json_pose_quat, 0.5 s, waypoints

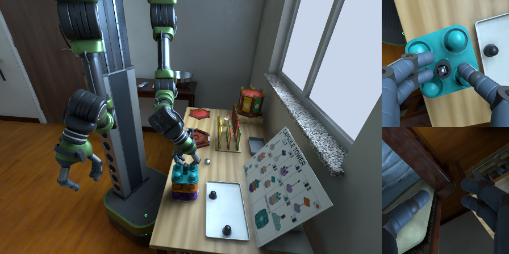R 321 -481 259, 0 0 -100, 7 100 0, 38, tips 0 -28 145, 12 27 147, -12 27 147. L 484 -162 176, -8 27 -96, 99 14 -4, 28, tips 0 24 146, 12 -22 147, -12 -22 146. Base. Camera 809 -675 722, -44 73 -53, 85 53 3
{"right": {"position": [0.321, -0.481, 0.259], "rotation": [0.001, -0.033, -0.999, -0.002], "gripper": 0.038, "thumb": [0.000, -0.028, 0.145], "index": [0.012, 0.027, 0.147], "middle": [-0.012, 0.027, 0.147]}, "left": {"position": [0.484, -0.162, 0.176], "rotation": [0.120, -0.652, -0.744, -0.078], "gripper": 0.028, "thumb": [0.000, 0.024, 0.146], "index": [0.012, -0.022, 0.147], "middle": [-0.012, -0.022, 0.146]}, "base": [0.000, 0.000, 0.000]}

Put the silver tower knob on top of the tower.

{"right": {"position": [0.421, -0.309, 0.237], "rotation": [-0.020, 0.101, -0.994, -0.022]}, "left": {"position": [0.492, 0.009, 0.225], "rotation": [0.105, -0.506, -0.855, -0.041], "gripper": 0.029}}
